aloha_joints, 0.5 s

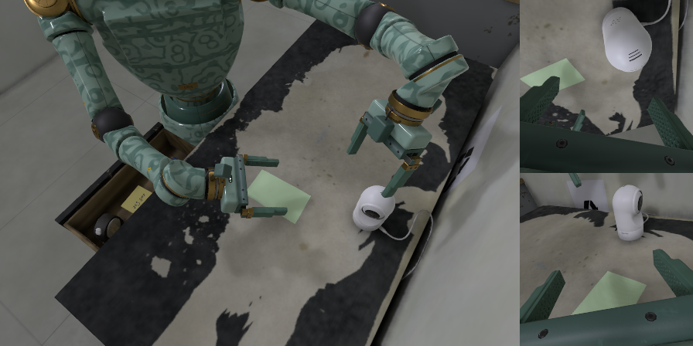R joints 65 -9 -35 64 -121 69 -76, 615 185 843, 7 95 -29, 100 -7 1, 110. L joints 93 50 -48 73 125 -120 -20, 657 359 925, 24 -31 -92, 96 19 19, 110. Torso joints 159. Camera 940 111 1464, -51 6 -86, 18 98 -4
[1.627, 0.870, -0.833, 1.281, 2.179, -2.092, -0.358, 1.00, 1.133, -0.151, -0.618, 1.122, -2.118, 1.205, -1.328, 1.00, 0.159]

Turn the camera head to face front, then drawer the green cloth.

[1.783, 0.727, -1.013, 1.042, 2.168, -2.227, -0.022, 0.95, 1.134, -0.151, -0.618, 1.122, -2.118, 1.205, -1.328, 1.00, 0.159]
